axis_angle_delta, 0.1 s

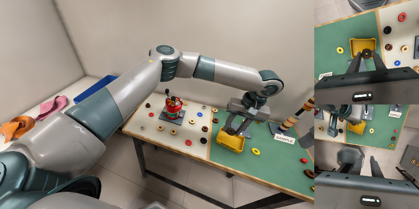R 435 -247 1047, 0 0 -100, 8 -100 0, 29. L 583 -131 846, 0 1 -100, 2 100 1, 43. Base. Camera 130 34 1319, 66 33 -67, 44 -90 0

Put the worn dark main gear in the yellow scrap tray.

right position: 0.0 0.0 0.0
left position: -0.9 -1.6 -0.1; rotation: -0.07 -0.02 -1.00 6.7; gripper: 3.3
base: 0.0 0.0 0.0
